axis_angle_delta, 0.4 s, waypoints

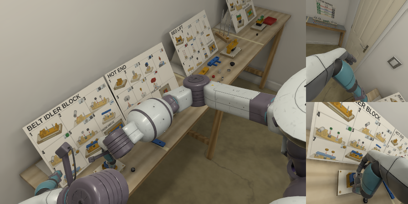R 755 -36 71, 0 0 -100, 74 -67 0, 8, tips 23 36 133, 27 75 135, 9 55 79. L 697 343 425, 66 -44 -61, -42 -89 19, 119, tips 21 14 152, 30 -130 154, 6 -130 154. Base. Camera 294 543 1017, 31 -69 -65, -91 -41 0

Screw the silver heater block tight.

right position: 0.0 0.0 0.0; rotation: -0.94 0.30 0.15 0.3; gripper: 2.3; thumb: 0.1 -0.8 0.0; index: -0.2 1.4 0.0; middle: 0.0 -0.1 1.0
left position: 0.0 0.0 0.0
base: 0.0 0.0 0.0
